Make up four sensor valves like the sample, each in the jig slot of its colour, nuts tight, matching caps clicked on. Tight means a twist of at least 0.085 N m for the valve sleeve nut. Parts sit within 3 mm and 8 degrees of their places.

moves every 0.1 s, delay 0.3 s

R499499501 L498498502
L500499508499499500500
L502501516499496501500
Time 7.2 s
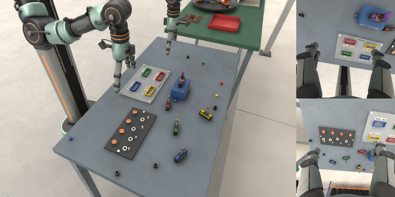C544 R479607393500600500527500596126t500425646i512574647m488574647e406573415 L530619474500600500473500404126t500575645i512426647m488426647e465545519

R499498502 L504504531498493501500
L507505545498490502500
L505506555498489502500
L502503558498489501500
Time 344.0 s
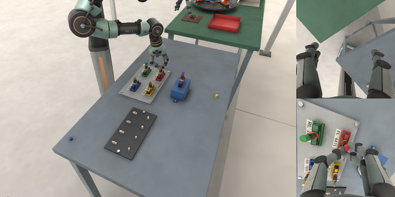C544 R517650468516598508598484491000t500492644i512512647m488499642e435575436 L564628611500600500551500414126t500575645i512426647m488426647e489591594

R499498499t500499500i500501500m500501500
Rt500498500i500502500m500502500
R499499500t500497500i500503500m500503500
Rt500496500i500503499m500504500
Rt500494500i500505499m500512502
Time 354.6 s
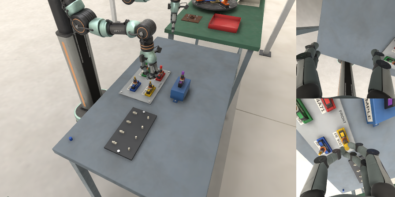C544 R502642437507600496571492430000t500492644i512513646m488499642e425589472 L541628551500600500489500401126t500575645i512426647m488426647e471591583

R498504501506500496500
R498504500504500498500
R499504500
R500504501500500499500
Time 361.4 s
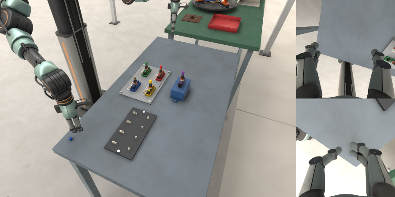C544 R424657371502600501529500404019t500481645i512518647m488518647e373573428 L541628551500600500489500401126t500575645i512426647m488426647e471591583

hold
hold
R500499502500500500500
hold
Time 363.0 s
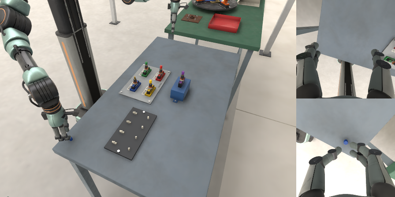C544 R416659365500600500518500402019t500481645i512518647m488518647e374570426 L541628551500600500489500401126t500575645i512426647m488426647e471591583

R500513502
R500515502t500503501i500495500m500496500
R500512502t500504501m500495500
R499508502t500504500i500494500m500495500
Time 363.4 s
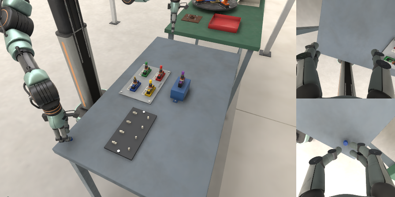C544 R416662365500600500518500402019t500481645i512518647m488518647e377572427 L541628551500600500489500401126t500575645i512426647m488426647e471591583

R499504501t500506500i500494500m500495500
Rt500506500i500494500m500495500
Rt500501500i500499500m500494500
Rt500499499m500494500
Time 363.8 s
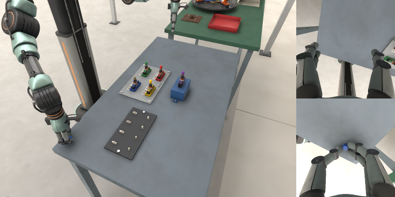C544 R416667365500600500518500402010t500485646i512512647m488513647e380573427 L541628551500600500489500401126t500575645i512426647m488426647e471591583

Rt500502499i500497499m500497500
Rt500511496i500491497m500495497
Rt500519492i500485494m500491494
R499499501t500523489i500481491m500487493
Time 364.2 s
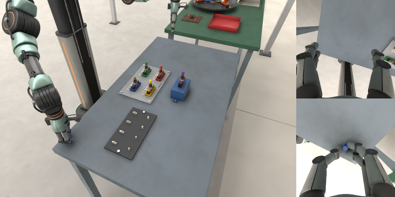C544 R416667365500600500518500402006t500486646i512512647m488506647e381573427 L541628551500600500489500401126t500575645i512426647m488426647e471591583

Rt500520490i500479490
Rt500518491m500493497
Rt500517491i500477489
Rm500495497
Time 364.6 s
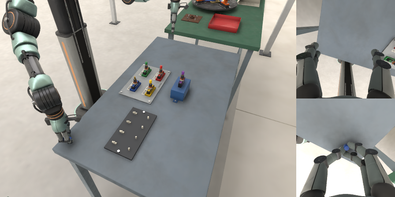C544 R416667365500600500518500402000t500492645i512513648m488499642e381573427 L541628551500600500489500401126t500575645i512426647m488426647e471591583

R500495502
R502487503500498500500
R508482512499493500500
R519481526499486500500
R529483539499480500500
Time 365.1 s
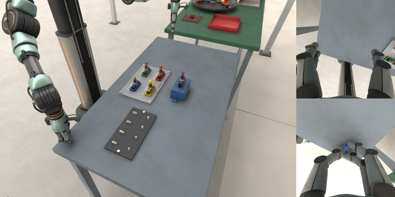C544 R416666365500600500518500402000t500492645i512513648m488499642e379573427 L541628551500600500489500401126t500575645i512426647m488426647e471591583

R537485549499477499500
R541487554499478499500
R544486556500480499500
R543486554500484499500
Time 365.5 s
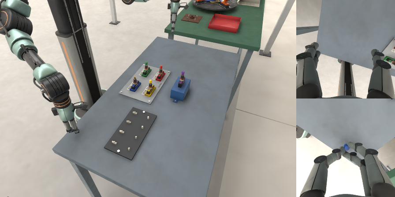C544 R426658377500600498541498409000t500492645i512513648m488499642e371575431 L540627551500600500489500401126t500575645i512426647m488426647e471591583

R543486554499487499500
R543486555499491499500
R542487555499494499500
R542487554499496499500
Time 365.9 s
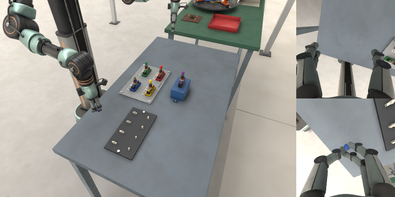C544 R445653401502600497564496424000t500492645i512513648m488499642e376585443 L541628551500600500489500401126t500575645i512426647m488426647e471591583

R543486555499497499500
R542486554499499499500
R538488550
R532490542500501499500t500516492i500476488
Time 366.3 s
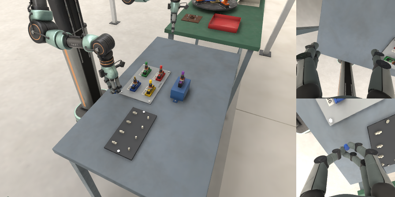C544 R464647425504600495571494430000t500492645i512513648m488499642e391595463 L541628551500600500489500401126t500575645i512426647m488426647e471591583

R522492528
R511496516
hold
hold
